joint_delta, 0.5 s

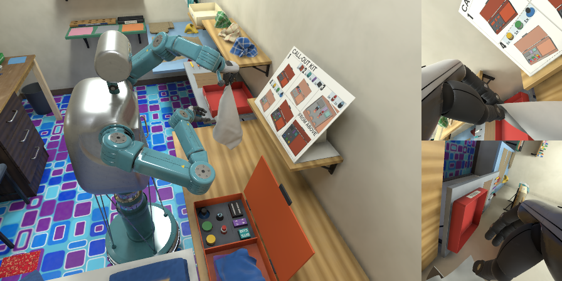R joints 78 28 -78 134 24 -61 -14, 442 50 259, 86 18 -47, -21 98 0, 36, tips 15 21 124, 21 72 125, 4 72 125. L joints 137 -12 -103 57 82 -108 73, 534 5 454, 5 39 -92, -91 -37 -20, 0, tips 15 -40 125, 22 -50 126, 6 -46 124. Torso joints 295. Base. Camera 234 -949 1012, 17 73 -66, 97 -23 0

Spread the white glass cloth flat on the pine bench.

R501458506487492425539501t500500500i500501500m500500500 L500500500500500500501501t504467485i497522490m499508496 B500500500
